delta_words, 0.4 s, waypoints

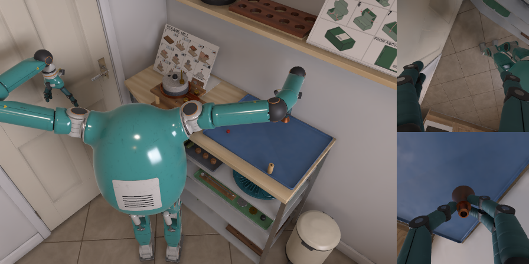R 442 1066 1142, 0 100 0, 15 0 99, 15, tips 0 -17 145, 12 15 146, -12 15 146. L -644 959 1110, 1 100 0, 95 -1 -30, 126, tips 0 75 145, 12 -74 147, -12 -74 147. Base. Camera 1198, 0 73 69, 100 0 0

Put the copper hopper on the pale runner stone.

R up 1 near 1 tipaway 0 close 15t500512495i500491496m500490496 L right 0 B492508390
